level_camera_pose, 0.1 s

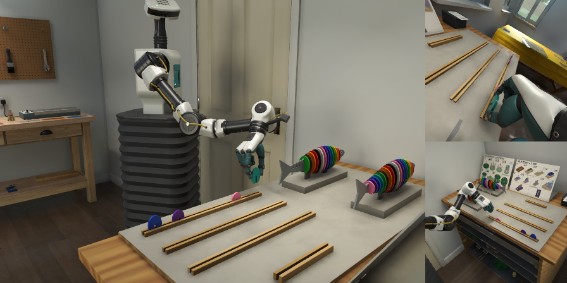R 139 343 1048, 13 97 -18, -72 -3 -69, 23, tips 15 20 124, 15 72 125, 7 44 66, -9 40 59, -21 40 53. Base. Camera 439, 0 22 98, 100 1 0
R535586512513597482428497431023t500500500i500500500m500500500r500500500l500500500 B500500500

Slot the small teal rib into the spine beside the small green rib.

R541573516517597486445497417008t501513497i501488497m500500498r500501499l500500499
